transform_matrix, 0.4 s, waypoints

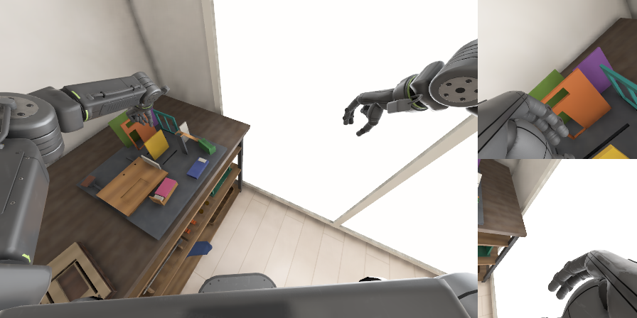R 442 -310 348, 0 0 -100, 98 17 0, 29, tips 13 19 105, 20 60 105, 6 60 105, -8 34 56, -18 33 50. L 680 321 186, 0 0 -100, -50 -87 0, 18, tips 12 -24 105, 20 -55 105, 5 -54 106, -9 -34 55, -18 -33 50. Base. Camera 129 -5 642, 61 -3 -79, -6 -100 0
right matrix: -0.174 0.985 -0.002 0.442 0.985 0.174 -0.002 -0.310 -0.001 -0.003 -1.000 0.348; gripper: 0.029; thumb: 0.013 0.019 0.105; index: 0.020 0.060 0.105; middle: 0.006 0.060 0.105; ring: -0.008 0.034 0.056; little: -0.018 0.033 0.050
left matrix: 0.867 -0.499 -0.002 0.680 -0.499 -0.867 -0.001 0.321 -0.001 0.002 -1.000 0.186; gripper: 0.018; thumb: 0.012 -0.024 0.105; index: 0.020 -0.055 0.105; middle: 0.005 -0.054 0.106; ring: -0.009 -0.034 0.055; little: -0.018 -0.033 0.050
base: 0.000 0.000 0.000

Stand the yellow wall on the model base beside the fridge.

right matrix: -0.174 0.985 -0.002 0.442 0.985 0.174 -0.002 -0.310 -0.002 -0.003 -1.000 0.348; little: -0.017 0.033 0.050
left index: 0.020 -0.054 0.105; middle: 0.005 -0.055 0.105
base: -0.001 0.004 -0.054
